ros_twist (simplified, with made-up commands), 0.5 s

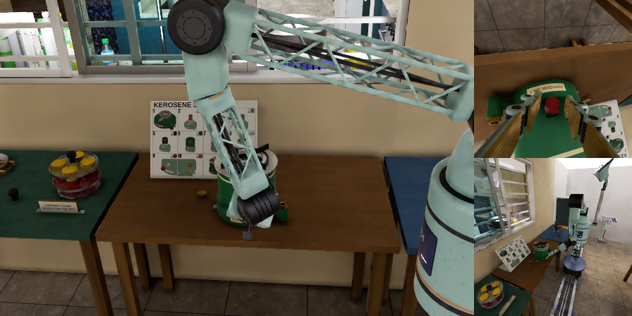R 620 -283 85, 22 -74 -63, 94 -1 34, 48. Base. Camera 439 1021 1041, 13 -86 -50, -99 -12 -5

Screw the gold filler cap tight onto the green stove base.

twist: {linear: {x: 0.009, y: 0.053, z: 0.056}, angular: {x: 0.09, y: -0.06, z: -0.02}}
gripper: {position: 0.048}
cmd_vel: {linear: {x: 0.000, y: 0.000}, angular: {z: 0.000}}
